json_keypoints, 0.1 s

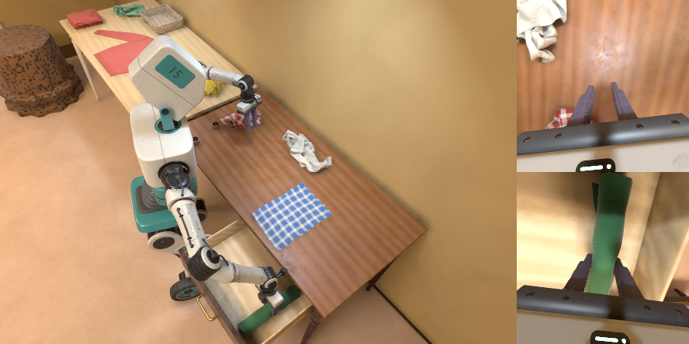R 302 -609 651, 5 -13 -99, 29 -95 14, 46. L 485 202 911, 9 -14 -99, -86 -51 -1, 36. Base. Camera 51 -1027 2118, 23 60 -77, 94 -33 3
{"right": {"points": [295.7, -593.1, 769.6, 292.6, -577.7, 646.2, 311.5, -640.0, 655.4]}, "left": {"points": [474.4, 219.7, 1029.6, 461.2, 188.2, 911.1, 509.7, 216.7, 911.5]}, "base": [0.0, 0.0, 0.000]}

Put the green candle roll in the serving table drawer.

{"right": {"points": [296.5, -594.8, 769.0, 293.8, -581.0, 645.8, 311.8, -640.5, 654.7]}, "left": {"points": [474.6, 219.8, 1029.3, 461.4, 188.3, 910.9, 509.9, 216.8, 911.2]}, "base": [-0.3, 0.0, 0.000]}
